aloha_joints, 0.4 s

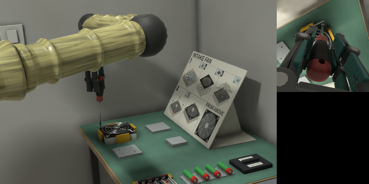R joints 93 3 87 84 -86 -87 141, 697 261 200, 0 0 -100, 86 51 0, 31. Torso joints 675. Base. Camera -109 -1119 631, 57 78 -28, 80 -60 -6
[1.631, 0.045, 1.514, 1.472, -1.507, -1.520, 2.460, 0.27, 0.675, 0.000, 0.000, 0.000]

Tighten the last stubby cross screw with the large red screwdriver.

[1.624, 0.049, 1.534, 1.478, -1.516, -1.539, 2.127, 0.00, 0.675, 0.000, 0.000, 0.000]
